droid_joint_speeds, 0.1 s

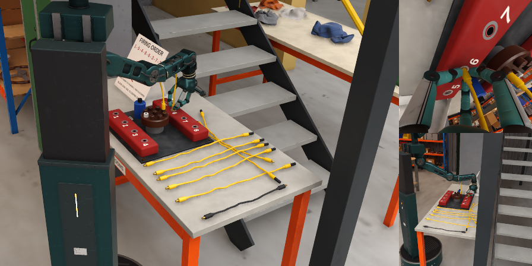R joints 36 55 42 -1 -84 -160, 521 -289 936, -21 42 -88, -51 72 47, 17, tips 0 -15 151, 14 8 151, -16 9 153. Torso joints 706. Base. Camera -1489 -390 1952, 87 -1 -50, 2 -100 6

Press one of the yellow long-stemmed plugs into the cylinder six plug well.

[0.03, 0.34, -0.48, 0.01, 0.14, -0.03, 0.82, 0.000, -0.010, 0.010, 0.000, 0.000, 0.000, 0.000, 0.000, 0.000, 0.000, 0.000, 0.000, 0.00]
